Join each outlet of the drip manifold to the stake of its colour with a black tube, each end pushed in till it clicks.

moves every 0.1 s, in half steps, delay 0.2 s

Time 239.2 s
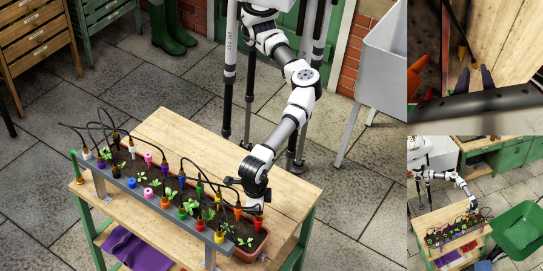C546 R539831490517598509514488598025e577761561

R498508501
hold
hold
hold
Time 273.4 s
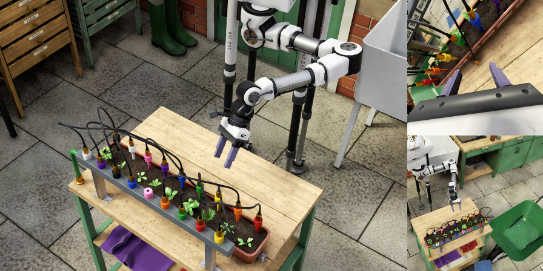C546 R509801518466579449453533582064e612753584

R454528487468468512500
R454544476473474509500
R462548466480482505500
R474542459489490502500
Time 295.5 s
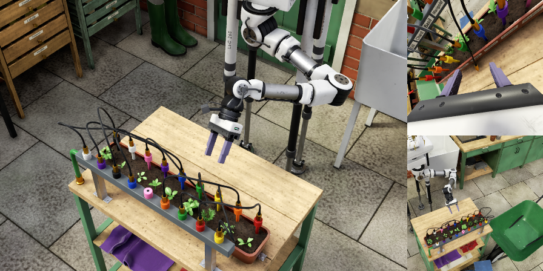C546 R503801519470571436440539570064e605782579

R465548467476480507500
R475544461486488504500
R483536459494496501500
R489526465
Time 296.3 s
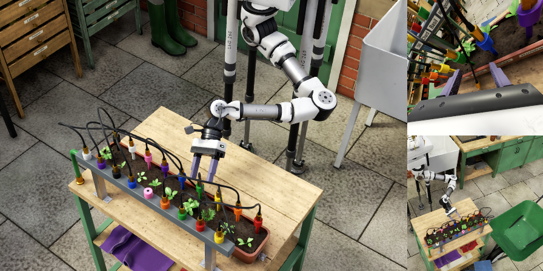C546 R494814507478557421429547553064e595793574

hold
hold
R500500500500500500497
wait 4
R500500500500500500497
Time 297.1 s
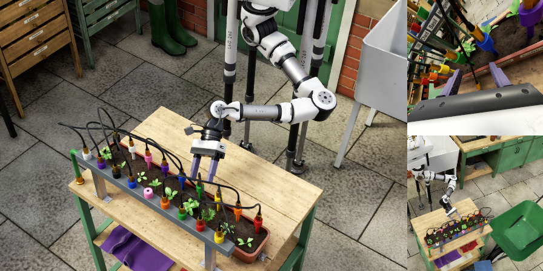C546 R494814507478557421429547553061e595793574

hold
R500500500500500500497
hold
R500500500500500500497
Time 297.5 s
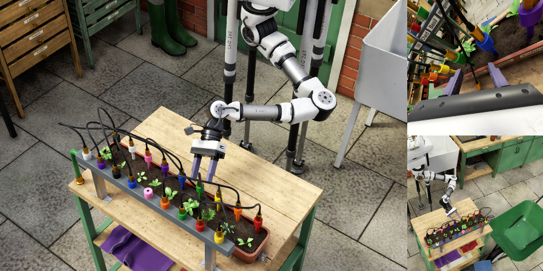C546 R494814507478557421429547553055e595793574

hold
R500500500500500500497
hold
R500500500500500500497
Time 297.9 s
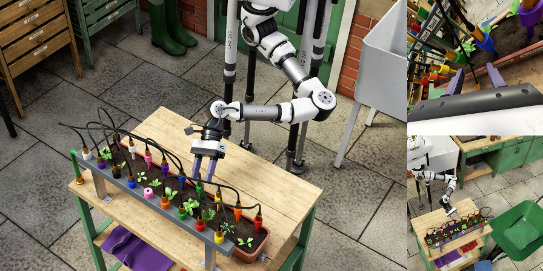C546 R494814507478557421429547553049e595793574

hold
R500500500500500500497
hold
R500500500500500500497
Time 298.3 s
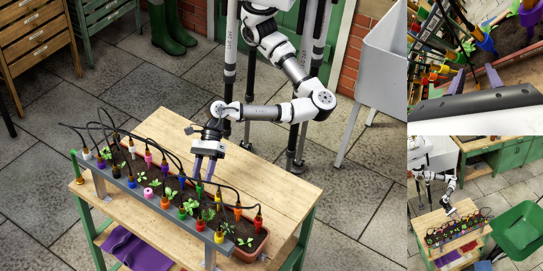C546 R494814507478557421429547553043e595793574

hold
R500500500500500500497
hold
R500500500500500500497
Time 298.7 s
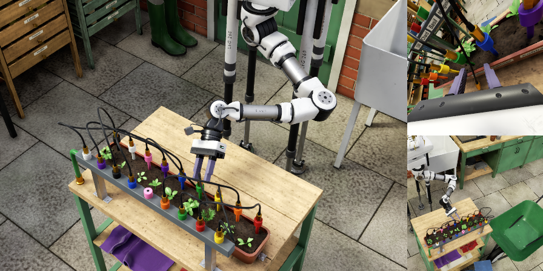C546 R494814507478557421429547553037e595793574

hold
R500500500500500500497
hold
R500500500500500500497
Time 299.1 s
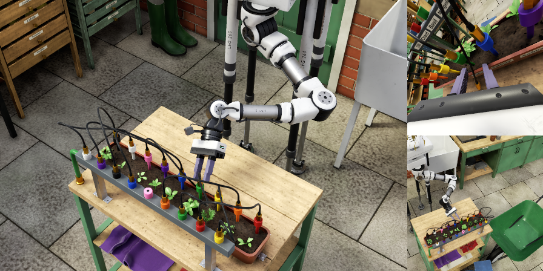C546 R494814507478557421429547553031e595793574

hold
R500500500500500500497
hold
R500500500500500500497
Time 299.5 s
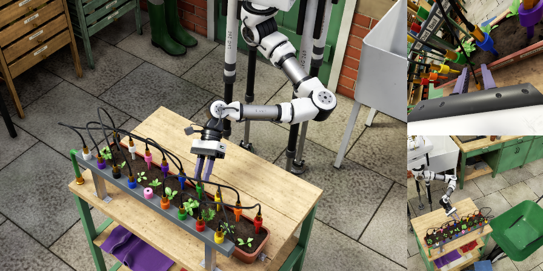C546 R494814507478557421429547553025e595793574

hold
R500500500500500500497
hold
R500500500500500500497
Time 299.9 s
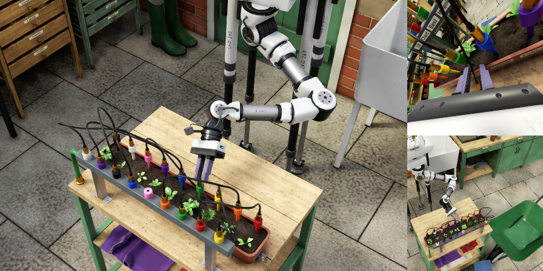C546 R494814507478557421429547553019e595793574

hold
R500500500500500500497
hold
R500500500500500500497
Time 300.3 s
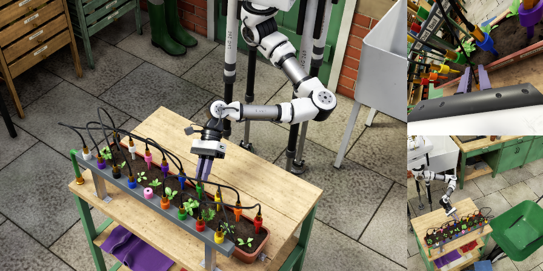C546 R494814507478557421429547553013e595793574

hold
R500500500500500500497
hold
R500500500500500500497
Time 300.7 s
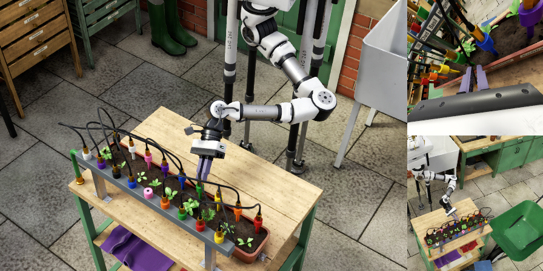C546 R494814507478557421429547553004e595793574

hold
hold
R507500508504496495500
R515498519511492491500
R525496536519486485500
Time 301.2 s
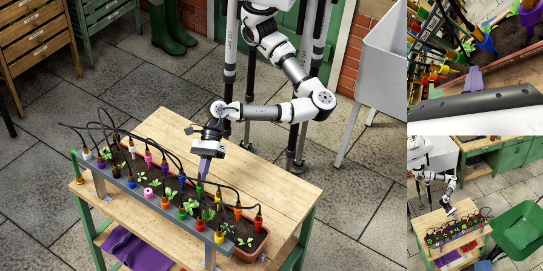C546 R494815507478557421429547553000e595793574

R536496546526482481500
R539498552531480478500
R539496551531480478500e482452476
R531498542526484481500e485446478
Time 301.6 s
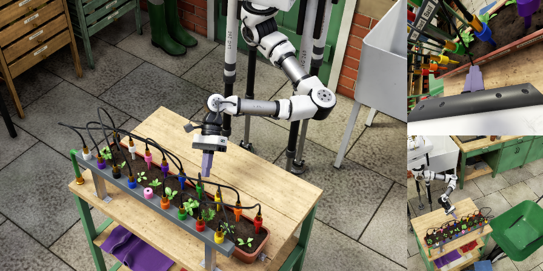C546 R500814515492569428429547553000e592787571

R522496531517488486500e491454484
R513500515509494492500e493476492
Re498486497
hold
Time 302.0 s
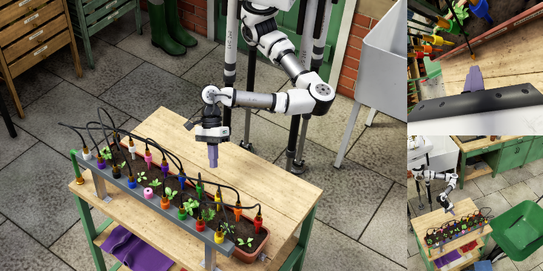C546 R506813523508579440429547553000e590779568

R500500500
hold
R500500500500500500530
R500500500
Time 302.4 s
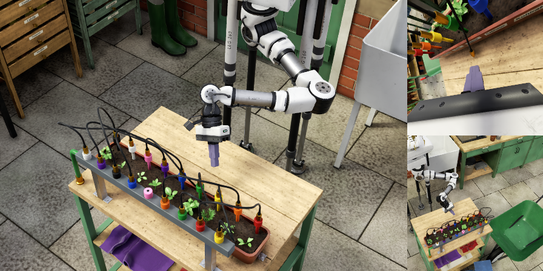C546 R506813523508580440429547553000e590778567

hold
hold
hold
hold
hold
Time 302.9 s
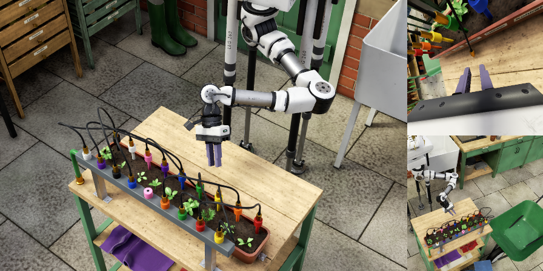C546 R506813523508580440429547553030e590778567

hold
R499494505
R498484513e498468497
R499470522502502499500e507434496
R501456530503504501500e512416500
R511454528508512502500e529444514
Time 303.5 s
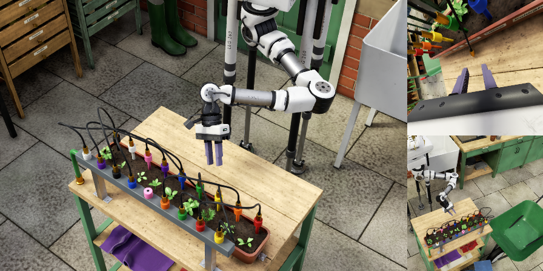C546 R506811524508580440429547553030e591772567

R529460514517524502500
R546472499526536501500
R556476489530544499500
R557478486531548498500
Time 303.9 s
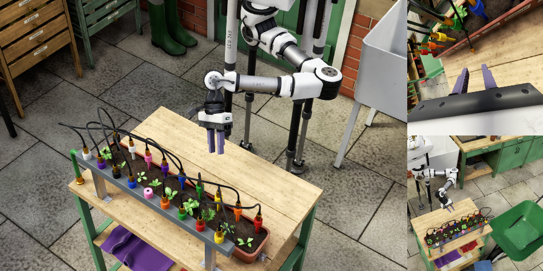C546 R509803529501584446436542565030e600764572

R553482483530550496500
R536498482530552492500
R510522478530552488500
R490542474529554483500e454508460
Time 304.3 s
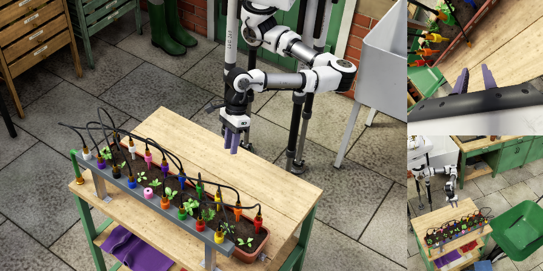C546 R520799526488594468463525589030e608765579

R480552473528554481500
R480548477524550482500
R483538482516540484500
R489524488510526490500
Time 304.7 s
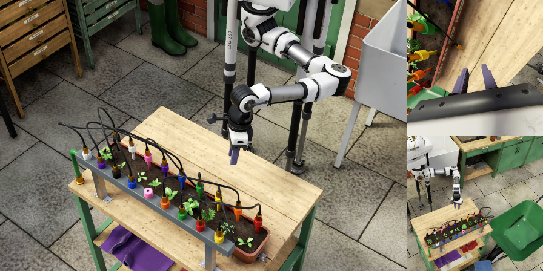C546 R518807521491599493500507600030e597766571

R494512494
hold
hold
hold
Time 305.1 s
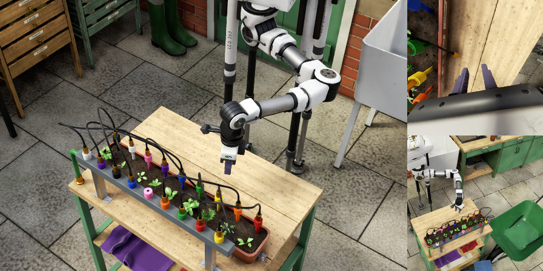C546 R516811519497600501516500599030e593766568

hold
R497512488503494510495
R494524473507488519500
R493540456511480535500
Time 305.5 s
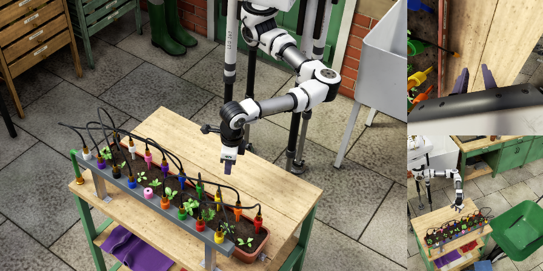C546 R516812518495600501515500599030e593767568

R490548446513474543500
R483554447513474543500
R476554454511478535500
R468550472507488524500
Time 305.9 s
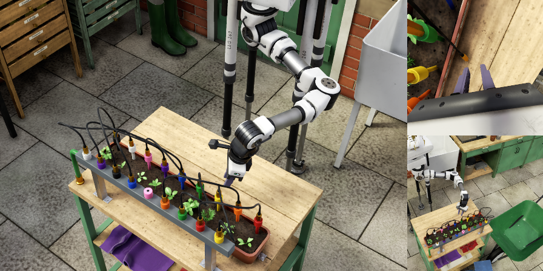C546 R514821509469595507500493600025e594780570

R465542488503494512500
R469530499
R479518500
hold
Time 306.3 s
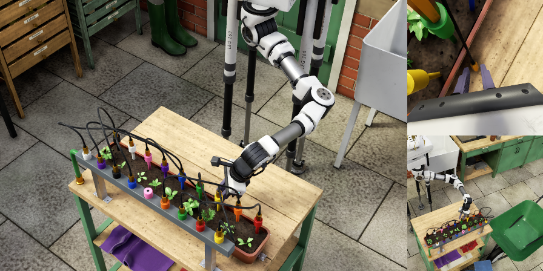C546 R507830505458590508495489599025e590787569

hold
hold
hold
R500500500
hold
hold
R500500500500500500475
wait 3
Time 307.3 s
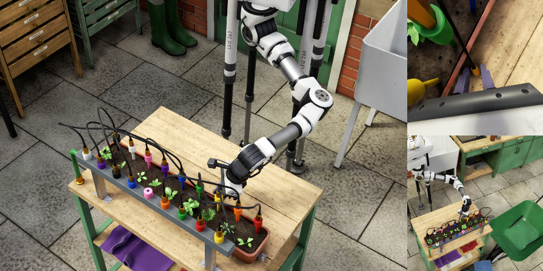C546 R506831505458590507495490599025e590788569

hold
hold
hold
hold
